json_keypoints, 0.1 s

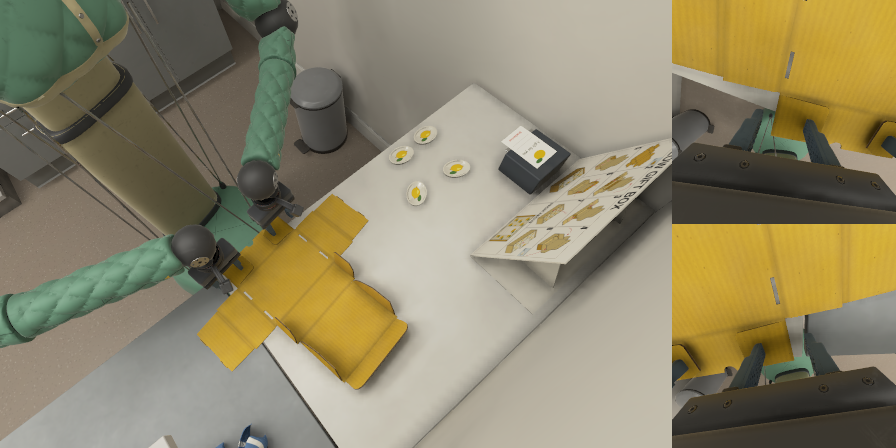R 482 -138 23, 0 2 -100, -9 -100 -2, 56. L 498 51 23, 3 0 -100, -10 -100 0, 57. Base. Camera 961 -180 967, -32 30 -90, 81 58 -10
{"right": {"points": [481.8, -139.9, 142.7, 485.0, -100.2, 23.3, 478.5, -176.0, 22.1]}, "left": {"points": [494.9, 51.6, 143.1, 494.8, 12.9, 23.1, 502.1, 89.8, 23.1]}, "base": [0.0, 0.0, 0.000]}

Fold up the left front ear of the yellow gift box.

{"right": {"points": [482.6, -141.4, 178.9, 488.5, -99.5, 58.9, 480.6, -183.3, 58.8]}, "left": {"points": [477.5, 53.0, 161.5, 493.9, 12.4, 43.3, 501.3, 89.4, 43.1]}, "base": [0.1, -0.1, 0.000]}
